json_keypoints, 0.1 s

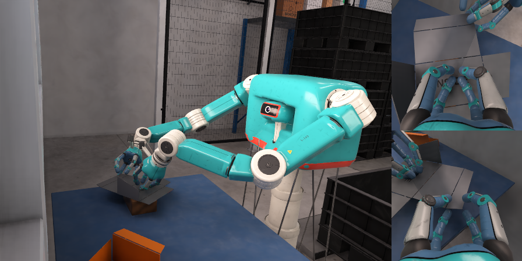R 646 -135 53, 46 78 -43, 46 -62 -63, 34, tips 0 -21 123, 23 0 123, 0 25 123, -23 0 123. L 596 -5 65, 32 -49 -81, -27 -87 41, 13, tips 0 15 123, 15 0 123, 0 -11 121, -11 0 121. Base. Camera 771 946 500, -34 -91 -24, -94 33 7
{"right": {"points": [590.8, -228.8, 104.2, 633.3, -118.8, 69.4, 658.0, -152.0, 35.6], "thumb": [0.0, -21.5, 123.1], "index": [22.9, 0.0, 123.2], "middle": [0.0, 25.4, 122.7], "ring": [-22.8, 0.0, 123.1]}, "left": {"points": [558.0, 53.4, 163.1, 591.9, -19.1, 72.2, 600.8, 9.3, 58.7], "thumb": [0.0, 14.9, 123.4], "index": [15.0, 0.0, 123.1], "middle": [0.0, -11.1, 121.2], "ring": [-11.3, 0.0, 121.1]}, "base": [0.0, 0.0, 0.000]}

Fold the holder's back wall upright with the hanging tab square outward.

{"right": {"points": [597.1, -223.2, 103.6, 641.7, -115.7, 66.3, 662.6, -144.1, 37.5], "thumb": [0.0, -16.5, 123.1], "index": [17.9, 0.0, 123.2], "middle": [0.0, 21.4, 122.7], "ring": [-17.8, 0.0, 123.1]}, "left": {"points": [558.2, 53.9, 146.8, 590.9, -19.6, 55.9, 600.5, 11.9, 41.1], "thumb": [0.0, 15.1, 122.6], "index": [15.5, 0.0, 123.1], "middle": [0.0, -15.5, 123.4], "ring": [-15.8, 0.0, 123.6]}, "base": [0.2, 0.0, 0.000]}
